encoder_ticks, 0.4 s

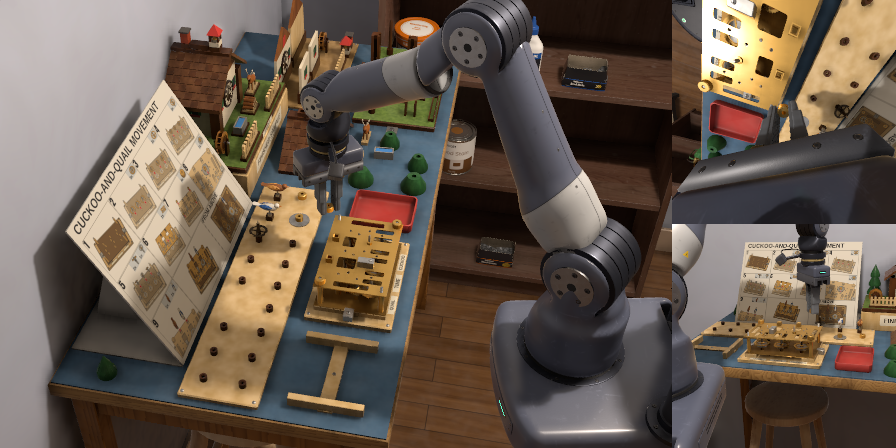R joints 39 40 83 0 58 -153, 426 -302 117, -1 0 -100, 91 41 -1, 16. Torso joints 532. Camera 461 956 1160, -3 -76 -65, -100 3 0
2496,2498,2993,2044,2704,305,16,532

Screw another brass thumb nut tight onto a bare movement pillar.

2531,2493,3003,2046,2699,141,0,532
